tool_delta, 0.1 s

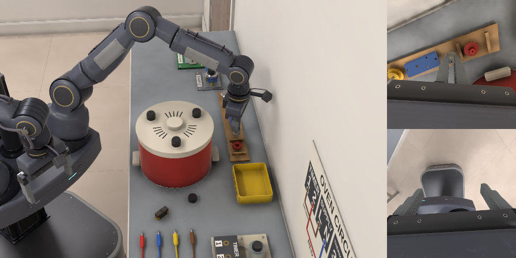R -363 981 865, 0 100 0, -63 0 -78, 110. L 135 1109 1218, 0 100 1, -35 0 -94, 10. Base. Camera 1164, 0 68 74, 100 0 0

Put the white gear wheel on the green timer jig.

R500500500500500500500 L487483464500500494498
